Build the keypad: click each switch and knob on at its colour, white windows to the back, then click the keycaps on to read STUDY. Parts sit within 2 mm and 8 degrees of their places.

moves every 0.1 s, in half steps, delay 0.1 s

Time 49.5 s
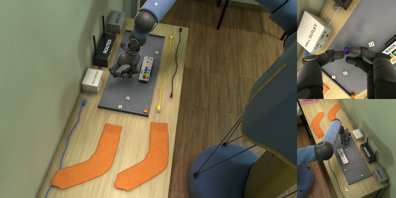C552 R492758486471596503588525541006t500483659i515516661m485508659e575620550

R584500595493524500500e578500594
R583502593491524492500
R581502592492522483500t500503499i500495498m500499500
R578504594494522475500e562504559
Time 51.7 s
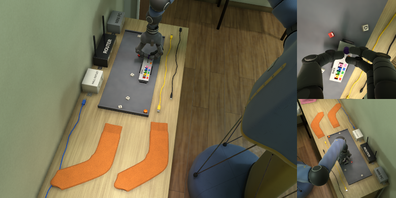C552 R525763525500600501600500508006t500483659i515515661m485507659e601621581

R500506497
R500504497
R500502497
hold
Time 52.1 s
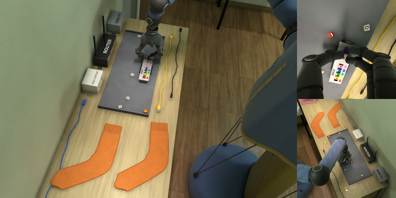C552 R525765525500600501600500508006t500483659i515515661m485507659e601622581

hold
Rt500502499i500497499
Rt500501500i500499500
Rt500498500i500502500m500502500
Rt500497500i500503500m500503500
Rt500495500i500505500m500505500
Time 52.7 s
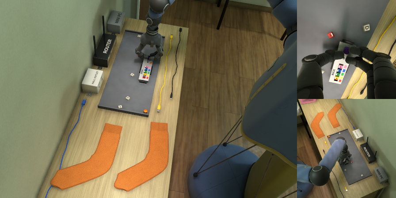C552 R525765525500600501600500508007t500482659i515516660m485508659e600622581

Ri500506501m500510501
Rt500499500i500502500
hold
R502498499t500501499
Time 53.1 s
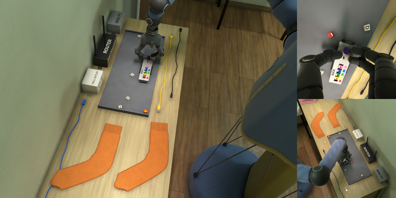C552 R525765525500600501600500508018t500479659i515520660m485518660e600623581

Rm500501500
R500494497i500499500
R500488497
R503484498
R506482501
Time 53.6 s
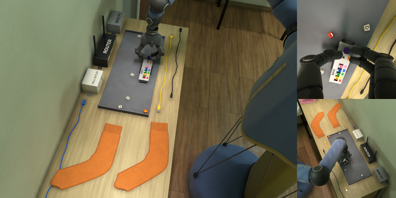C552 R525764525500600501600500508018t500479658i515520660m485519660e601622581

R511486504
R519492508e523524530
R522498509e525536536
R515506506
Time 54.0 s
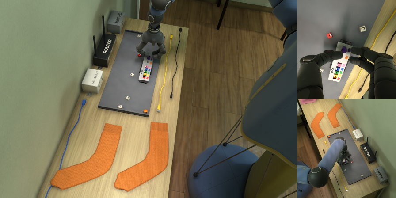C552 R528762527500600501600500508017t500479658i515519660m485519660e605625585

R506510501
R500512497
R500512497
R503512498
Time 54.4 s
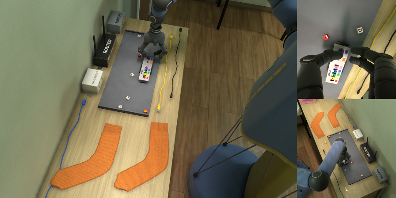C552 R529764528500600501600500508017t500480657i515519660m485519660e605626586

R504516499t500499503
R504520499
R506520498t500498504
R506520498t500497505
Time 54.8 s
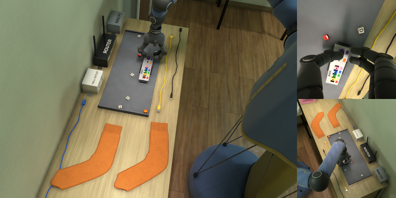C552 R529765528499600501600501508016t500481655i515519660m485519660e605627586

Rt500496506
Rt500496507
Rt500495508
R509514498t500495509
R509506498t500494509
R506500498t500494509
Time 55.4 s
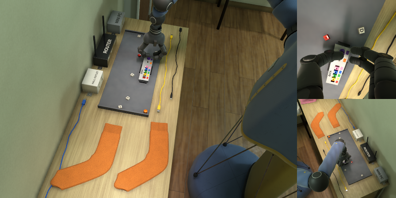C552 R529765528498600501600502508015t500481656i515519660m485519660e605627587

R504496499t500494507
R504492495501496502500t500493506i500501500m500501500
R502492489500492510500t500493504
R501492472503480520500t500493503m500501500
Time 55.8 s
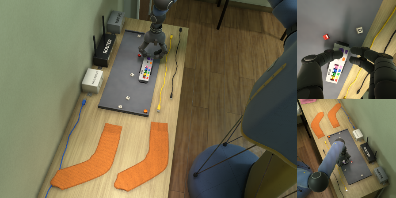C552 R529763527497600501599503510019t500478663i515520660m485519660e608626588

R500490447506462528500t500496501
R500486423512444533500t500501497e497486492
R498486404519430536500t500504495e479484478
R497488392524422532500t500505496e461488464
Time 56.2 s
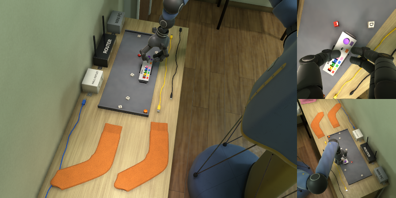C552 R528761517478598502591520536024t500473663i515520660m485520660e608624587

R495492391530420527500t500503497e446490451
R494492389534422522500e432486433
R494494389536422515500e424484419
R491496389536424505500e423480408
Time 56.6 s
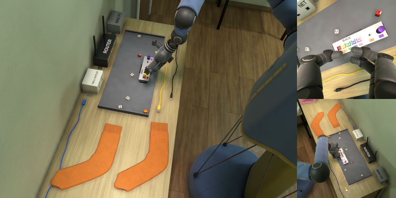C552 R527759494457590503550521584020t500478659i515520660m485520660e596620575

R491498389536424495500e426478398
R491502392535424486500e433480398
R490504390533422478500e439482396
R488506391530422470500e445488396
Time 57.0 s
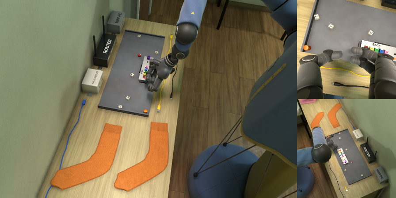C552 R525760468459591502486491599019t500478658i515520660m485520660e575612545

R488506394524422465500e451492399
R488506401517426462500
R489510416510436463500
R492514439503454468500
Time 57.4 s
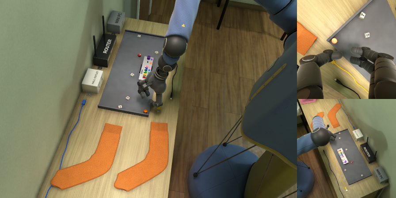C552 R523762448480598502437486577019t500478658i515520660m485520660e568611528

R495516466501474474500
R498514487501488484500
R501508494
R502502499499500498500
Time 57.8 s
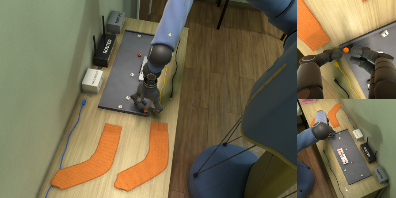C552 R522765439499600501420499559019t500478658i515520660m485520660e562615518

hold
hold
hold
hold
hold
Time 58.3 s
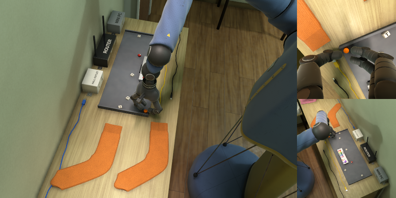C552 R522766439500600500419500559019t500478658i515520660m485520660e562615518

R502500499
R503502500
R504506502
R504508502
R503510500
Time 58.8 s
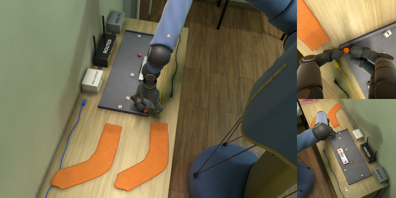C552 R522767440500600500420500559019t500478658i515520660m485520660e562616519

R502510499t500504500i500495500m500496500
R502508499m500495500
R502504499t500504500i500495500m500495500
R500502497t500504500i500495500m500495500
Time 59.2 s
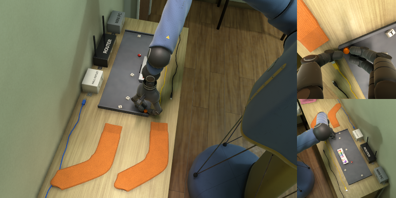C552 R523769440500600500420500559011t500482658i515516660m485516660e561618519

Ri500495500m500495500
Rt500498500i500499499m500495500
Rm500495500
Rt500501500i500498499m500500499
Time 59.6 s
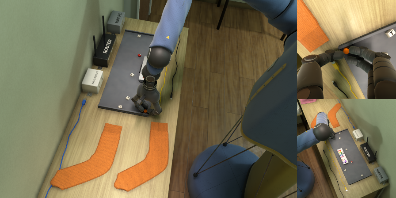C552 R523769440500600500420500559009t500482659i515515661m485511660e561618519

Rt500503499i500497499m500500499
Rt500504499i500496499m500500499
hold
R502498499500502503500
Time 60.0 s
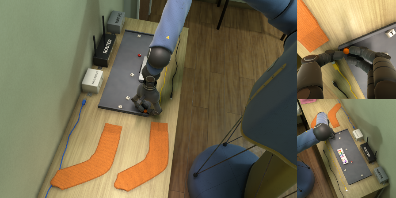C552 R523769440500600500420500559008t500482658i515516661m485510659e561618519

R502490503500504510500
R503478510500512517500
R506460531498530524500
R507448552494546532500
